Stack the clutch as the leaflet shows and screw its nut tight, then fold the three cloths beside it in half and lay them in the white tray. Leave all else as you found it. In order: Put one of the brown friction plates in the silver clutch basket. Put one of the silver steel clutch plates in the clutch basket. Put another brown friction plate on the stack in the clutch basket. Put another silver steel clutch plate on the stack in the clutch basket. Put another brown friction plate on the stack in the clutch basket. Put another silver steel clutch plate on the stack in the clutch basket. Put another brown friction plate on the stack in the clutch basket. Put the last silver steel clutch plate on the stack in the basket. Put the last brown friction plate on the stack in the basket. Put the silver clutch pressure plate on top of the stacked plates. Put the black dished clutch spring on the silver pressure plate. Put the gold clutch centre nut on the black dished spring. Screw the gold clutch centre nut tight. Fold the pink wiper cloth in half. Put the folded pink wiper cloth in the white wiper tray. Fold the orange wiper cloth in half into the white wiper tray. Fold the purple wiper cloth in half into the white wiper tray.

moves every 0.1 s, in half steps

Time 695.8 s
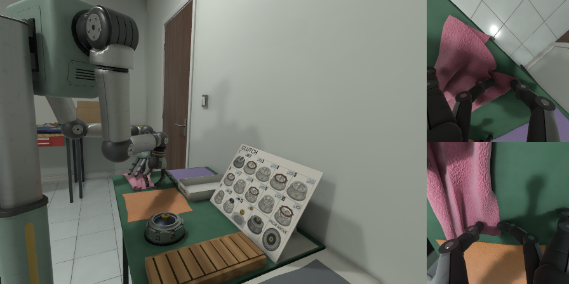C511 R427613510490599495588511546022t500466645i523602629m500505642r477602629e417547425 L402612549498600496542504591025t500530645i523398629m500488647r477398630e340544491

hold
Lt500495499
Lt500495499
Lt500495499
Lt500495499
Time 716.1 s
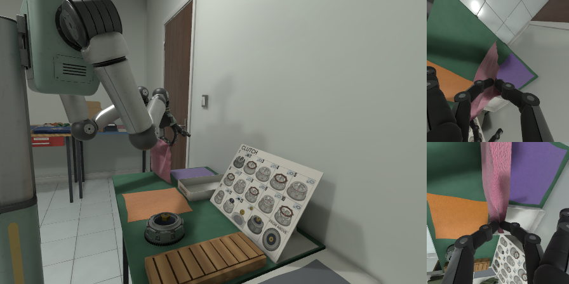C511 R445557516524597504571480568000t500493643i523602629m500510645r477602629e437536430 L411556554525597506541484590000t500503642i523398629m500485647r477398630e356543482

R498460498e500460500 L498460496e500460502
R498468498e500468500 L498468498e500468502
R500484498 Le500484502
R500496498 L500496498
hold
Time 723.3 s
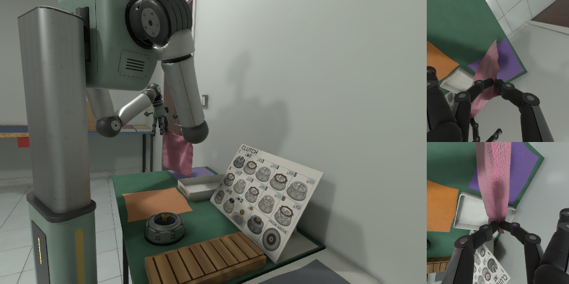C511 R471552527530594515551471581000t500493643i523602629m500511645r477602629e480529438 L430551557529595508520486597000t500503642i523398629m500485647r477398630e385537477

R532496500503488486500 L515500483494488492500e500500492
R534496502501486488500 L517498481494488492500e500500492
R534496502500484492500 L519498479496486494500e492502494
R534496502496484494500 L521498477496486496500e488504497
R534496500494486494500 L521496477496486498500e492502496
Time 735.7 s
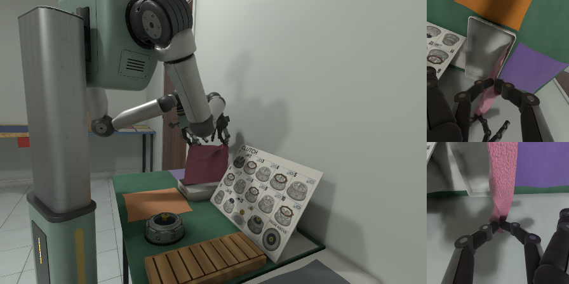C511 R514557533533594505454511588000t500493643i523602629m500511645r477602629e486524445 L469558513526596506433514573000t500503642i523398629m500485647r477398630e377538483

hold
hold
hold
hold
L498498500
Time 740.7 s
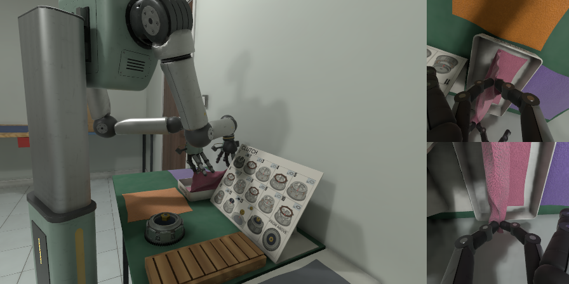C511 R523587517516599503454505588000t500493643i523602629m500511645r477602629e483531432 L478587496514599503433507574000t500503642i523398629m500485647r477398630e382538478

R504514492500500502500 L502512490
R502508494 L502510494
R500504494 L500508496
R498502496
hold
hold
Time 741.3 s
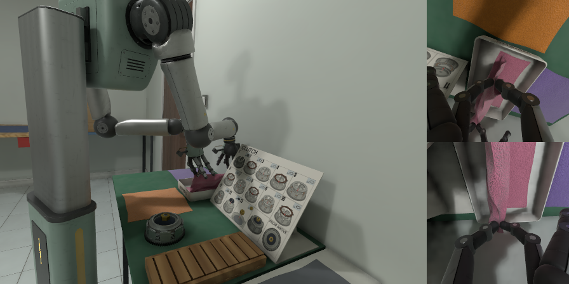C511 R524589515515599503454505588000t500493643i523602629m500511645r477602629e484532431 L478590495513599503433507574000t500503642i523398629m500485647r477398630e383538476

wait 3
R498498496498500498500 L498498496
R500498492496500494500 L500498492502500498500
R501500488492500490500 L501500486
R501500486489500489500 L501500484502500496500
R503500486489500489500 L503500484
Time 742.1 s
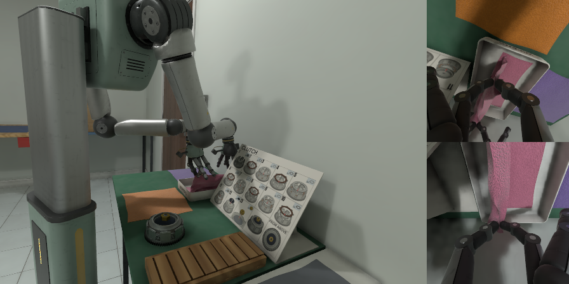C511 R525589513521598497454513588000t500493643i523602629m500511645r477602629e487531430 L479590492515599504433507574000t500503642i523398629m500485647r477398630e383538476

R503500486489500489500 L503502486500498496500
R503502486489498489500 L503502486500498494500
R503504488492498490500 L503504486502500494500
R501504488492498490500 L505504486502500494500
R503504488492500490500 L503506486
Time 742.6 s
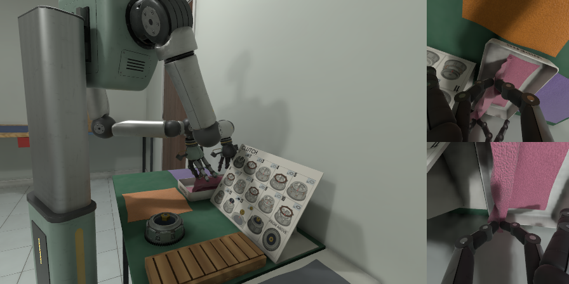C511 R526590509531594489455525586000t500493643i523602629m500511645r477602629e491529429 L481591489519598505433510573000t500503642i523398629m500485647r477398630e381538475

R502504490494500492500 L503504488502500496500
R502502494496498494500 L502504492
R500500496
hold
hold
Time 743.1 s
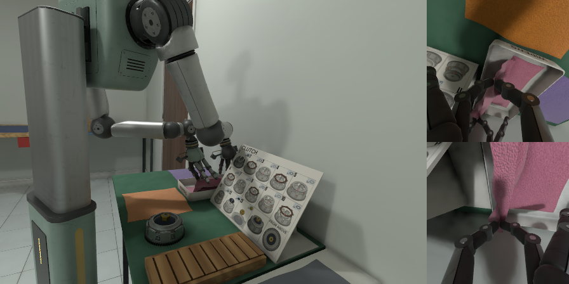C511 R527591508536592486456530584000t500493643i523602629m500511645r477602629e493529429 L482592487521598505433510573000t500503642i523398629m500485647r477398630e381538474

hold
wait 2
R498498500500500498500 L498494498
R496496498 L498490498500498498500
R498494498 L498486498
R498494498 L498482496
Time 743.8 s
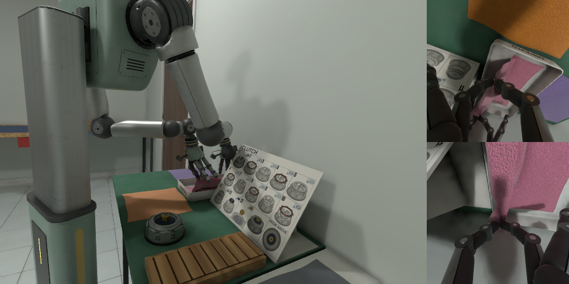C511 R527591508536592485456531584000t500493643i523602629m500511645r477602629e493529428 L482590486522597505432511573000t500503642i523398629m500485647r477398630e381538475

R496494498500498498500 L498480496498498498500
R496494498 L498480496
R498492498 L498478496
R498492500498498498500 L498480496
R496494500 L498484498500498498500
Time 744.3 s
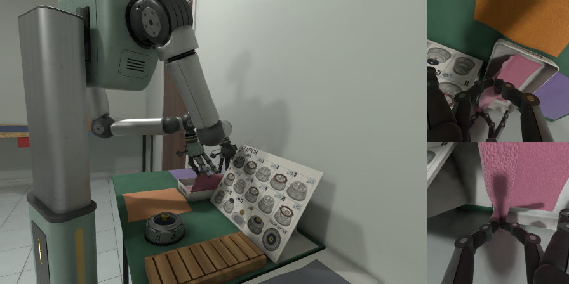C511 R527590508538591485455532583000t500493643i523602629m500511645r477602629e494529428 L482585485523597505432512572000t500503642i523398629m500485647r477398630e381538476

L498488498
R498496498
hold
hold
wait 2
R498500498 L498500496
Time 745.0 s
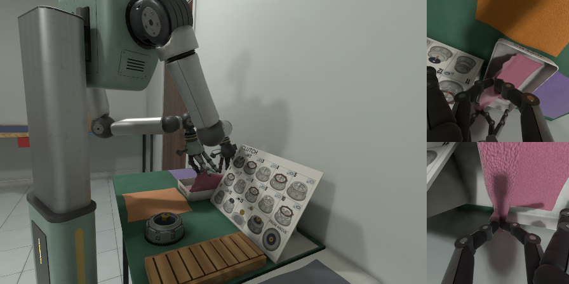C511 R527589508538591485455532583000t500493643i523602629m500511645r477602629e494529428 L482584485523597505431513572000t500503642i523398629m500485647r477398630e380538476

R498500498500498498500 L500502494500498500500
R498502496500496498500 L502506492500496498500
R500502494500494498500 L502508490
R500504494498496498500 L500508490500498498500
R500504496498498498500 L500508492
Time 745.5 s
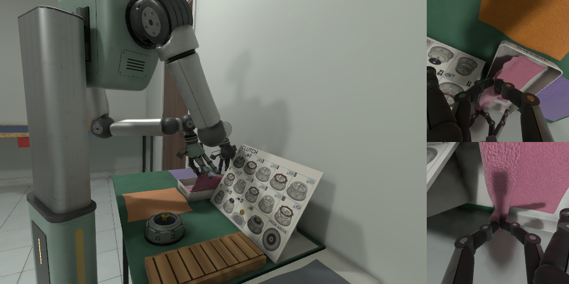C511 R527591507540591486453534581000t500493643i523602629m500511645r477602629e495529427 L483586483524597505430514570000t500503642i523398629m500485647r477398630e380538476

R500504498 L502510494500498498500
R498504498500498500500 L502512494500498500500
R498504498 L500512494500498500500
R498506496498498500500 L498512496
R498506498 L498510496
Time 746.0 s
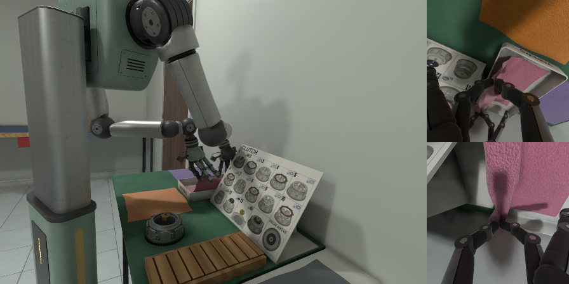C511 R528592506540590485451535580000t500493643i523602629m500511645r477602629e495528427 L483590482524597506429514569000t500503642i523398629m500485647r477398630e380538474

R498502500 L498506498
hold
L498500500
R498498498 L498500498
hold
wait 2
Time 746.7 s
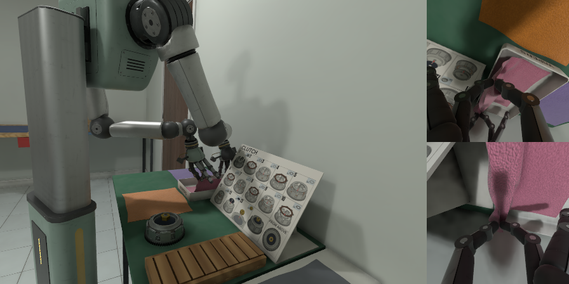C511 R528593506540590485451535580000t500493643i523602629m500511645r477602629e495528427 L483591482524597506429514569000t500503642i523398629m500485647r477398630e380538474

hold
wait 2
R496500500502500500500 L496500502
R494502502506502502500 L494502506
R492506504508502504500 L491504510500502502500
R492508506510502506500 L489506513
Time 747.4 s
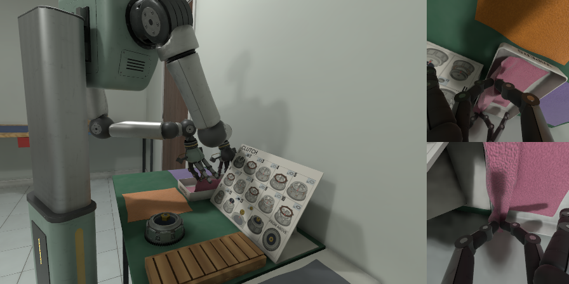C511 R527594507538592489452530582000t500493643i523602629m500511645r477602629e495529426 L482592484523597505429513570000t500503642i523398629m500485647r477398630e380538474

R492508508510504508500 L489508513500502502500
R490506508510504508500 L491510512500504502500
R490506506510502506500 L491508512
R492508506510502504500 L491508512
R492506506510502506500 L489510513500502500500
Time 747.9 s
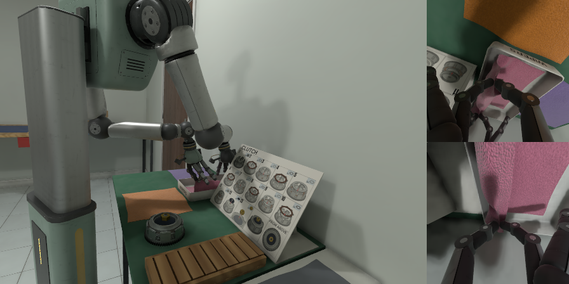C511 R525597510532595497453519586000t500493643i523602629m500511645r477602629e493530424 L480595487523597505431512571000t500503642i523398629m500485647r477398630e379539473

R492506506510502506500 L489510511e499500488
R492506508510502506500 L491510510
R492506508510502506500 L491510512500502500500
R490506508508502506500 L489510513
R490506508508502504500 L489510513
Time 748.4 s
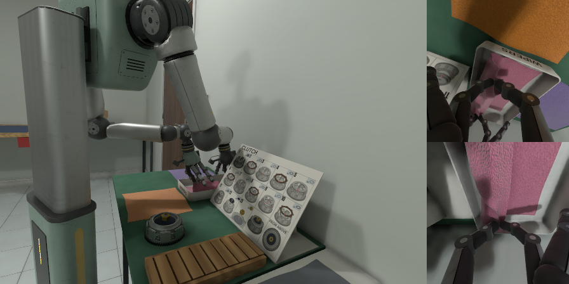C511 R523599512527596505454508588000t500493643i523602629m500511645r477602629e490532423 L478598491522597504432513572000t500503642i523398629m500485647r477398630e377539470

R492506508506502504500 L489510513500502500500
R492506506506502504500 L491508512498504500500
R492504508506502504500 L491508512
R492506506504502504500 L491508512500502502500
R492506508504504504500 L489508513500504502500
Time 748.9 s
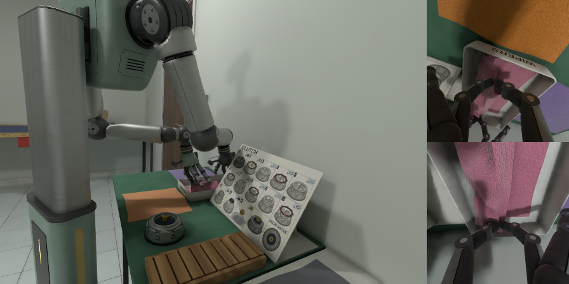C511 R521601515523597509455502589000t500493643i523602629m500511645r477602629e489532423 L475601494521598503434512574000t500503642i523398629m500485647r477398630e377539469

R492506508504504504500 L489508515
R492504506 L491508514498504500500
R492504506502504504500 L491506514498504500500
R492504506502504504500 L491506512498504500500
R492504506502504504500 L491506512500504500500
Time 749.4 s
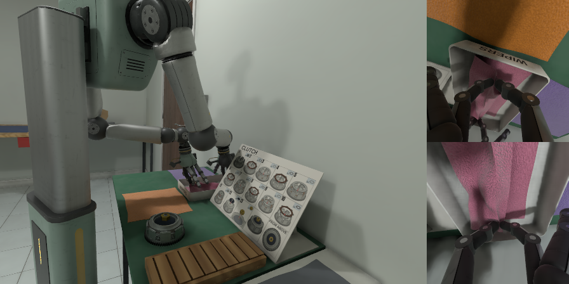C511 R520603517520597511458498591000t500493643i523602629m500511645r477602629e487532425 L473603498521598500437514576000t500503642i523398629m500485647r477398630e377539467

R494504504 L493504512
R496502504502502502500 L492504508500502502500
hold
L498498500
hold
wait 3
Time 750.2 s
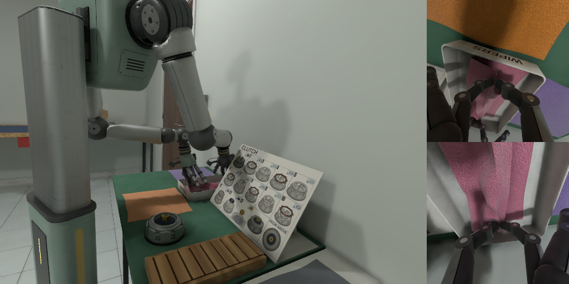C511 R519604518519598512460497591000t500493643i523602629m500511645r477602629e487532425 L472604500520598500438513577000t500503642i523398629m500485647r477398630e377539467

R498500500 L496500502
R496500504500502500500 L494502506502502502500
R494500506 L490502508506502504500
R492502508500502502500 L491502510508502504500
R491502510500502502500 L489504513508504504500
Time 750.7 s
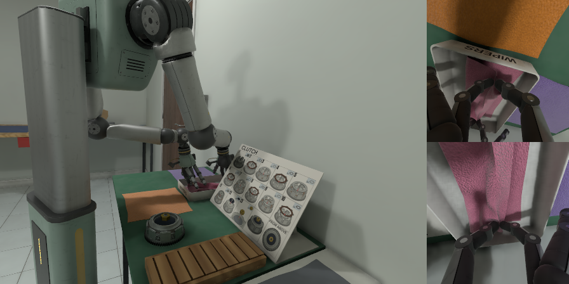C511 R518605519518598511461496592000t500493643i523602629m500511645r477602629e486532427 L470605502518598504439508579000t500503642i523398629m500485647r477398630e376539471

R491502510500502502500 L489504511508504506500
R492502508498502502500 L491502510508502506500
R492502508498502502500 L491502512508500508500
R492502510 L491502512510502508500
R492502510500502500500 L491502510510502508500
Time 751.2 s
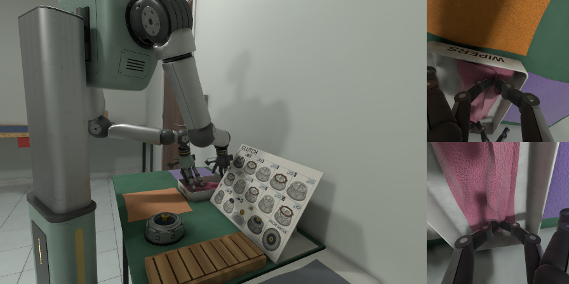C511 R517606522517598510463497593000t500493643i523602629m500511645r477602629e486531431 L468606506511599512440497580000t500503642i523398629m500485647r477398630e374539479

R492500508498502500500 L490502508510502506500
R494502504 L492502506508500504500
hold
R498498498 L498498500500500502500
L498498498
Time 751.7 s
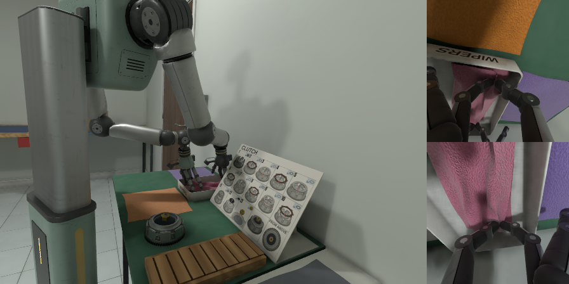C511 R516606524516598509463498593000t500493643i523602629m500511645r477602629e486530433 L467606508508598517441491580000t500503642i523398629m500485647r477398630e374538484

hold
hold
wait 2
Lt500507502m500497500
hold
Lm500497499
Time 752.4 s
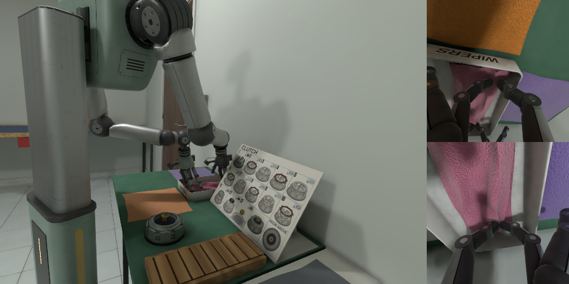C511 R516606523516598509463498593000t500493643i523602629m500511645r477602629e486530433 L467606507508598517441491580006t500508643i523398629m500484647r477398630e374538484

Lt500507501m500497499
Lt500507501m500497499
Lt500507501m500496500
Lt500507501m500495500
Lt500506501m500495501
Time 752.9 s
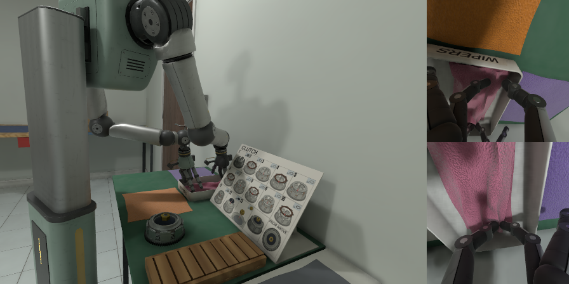C511 R516606523516598509463498593000t500493643i523602629m500511645r477602629e486530433 L467606507508598517441491580020t500517645i523398629m500479646r477398630e374538484

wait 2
Lt500501500
Lt500502500m500499500
Rt500494500m500505501
Rt500495500 Lt500503500
Rt500495500
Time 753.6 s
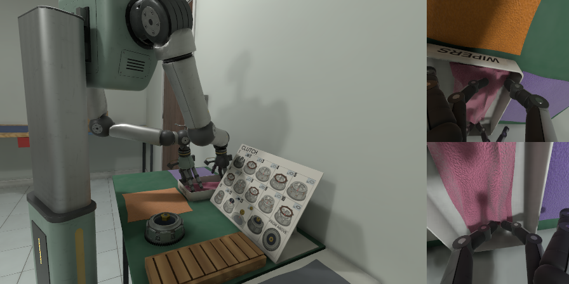C511 R516606523516598509463498593007t500490643i523602629m500514645r477602629e486530433 L467606507508598517441491580027t500520645i523398629m500476647r477398630e374538484

Rt500493501m500505501 Lt500501500
Rt500493501m500505501 Lt500499501
Rt500493501 Lt500499500
Rt500493501m500504500
Rt500493501m500504500 Lt500499500
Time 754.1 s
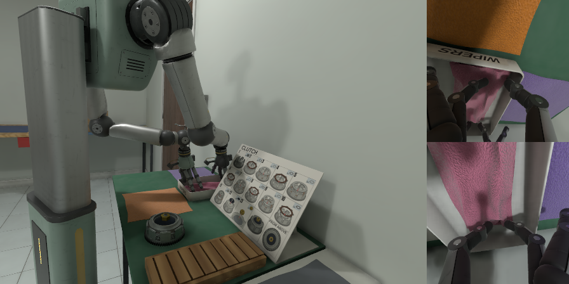C511 R516606523516598509463498593021t500481645i523602629m500520646r477602629e486530433 L467606507508598517441491580027t500520645i523398629m500476647r477398630e374538484

Rt500493500m500504500
Rt500493500m500504500
Rt500493500
Rt500493500
hold
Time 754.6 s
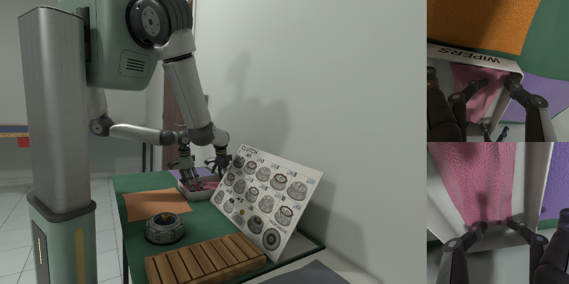C511 R516606523516598509463498593035t500472645i523602629m500524646r477602629e486530433 L467606507508598517441491580026t500520645i523398629m500476647r477398630e374538484

R498496498 L498496500
R498486498t500498500 L500488498500502498500
R498474498498502498500 L502478498498504496500
R496462498496500496500 L504464498496506496500
R494452498496500494500 L504454496494506494500
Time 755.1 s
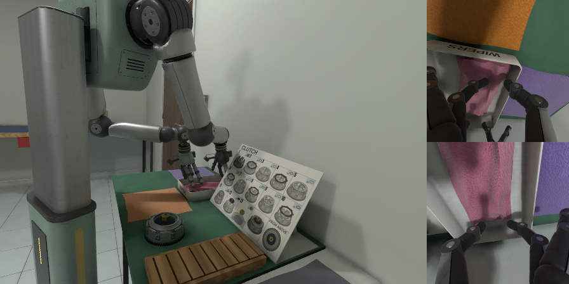C511 R515600523518598507464500593037t500469645i523602629m500524646r477602629e485530433 L468600507511598514443495582026t500520645i523398629m500476647r477398630e373539483

R494446500496498494500 L502450494494506494500
R494446500496496496500 L500450492496506494500
R492446502496496496500 L498448492496504494500
R490448502496496494500 L498448492494504492500
R488448505496492494500 L498448492494502492500
